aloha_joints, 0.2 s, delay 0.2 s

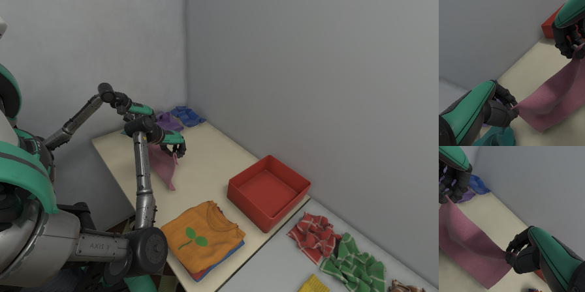R joints 36 13 -53 112 4 -92 48, 455 32 161, 8 1 -100, 99 15 8, 1, tips 17 42 123, 21 58 125, 4 58 125, -13 52 122, -27 54 109. L joints 5 16 1 128 18 -86 3, 452 226 164, 8 -1 -100, -99 13 -8, 1, tips 18 -41 123, 22 -58 126, 4 -57 125, -12 -51 122, -28 -52 110. Torso joints 310. Base. Camera 166 -516 707, 54 55 -63, 76 -65 8
[0.082, 0.277, 0.015, 2.233, 0.307, -1.506, 0.053, 0.01, 0.018, -0.041, 0.123, 0.022, -0.058, 0.126, 0.004, -0.057, 0.125, -0.012, -0.051, 0.122, -0.028, -0.052, 0.110, 0.624, 0.233, -0.922, 1.957, 0.071, -1.601, 0.833, 0.01, 0.017, 0.042, 0.123, 0.021, 0.058, 0.125, 0.004, 0.058, 0.125, -0.013, 0.052, 0.122, -0.027, 0.054, 0.109, 0.310, 0.000, 0.000, 0.000]

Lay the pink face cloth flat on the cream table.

[0.178, 0.264, -0.016, 2.069, 0.292, -1.402, 0.033, 0.00, 0.017, -0.056, 0.117, 0.021, -0.046, 0.122, 0.004, -0.052, 0.123, -0.012, -0.052, 0.122, -0.028, -0.052, 0.110, 0.675, 0.226, -0.917, 1.810, 0.081, -1.464, 0.820, 0.00, 0.017, 0.055, 0.118, 0.020, 0.047, 0.122, 0.004, 0.053, 0.123, -0.013, 0.053, 0.122, -0.027, 0.054, 0.109, 0.310, 0.000, 0.000, 0.000]
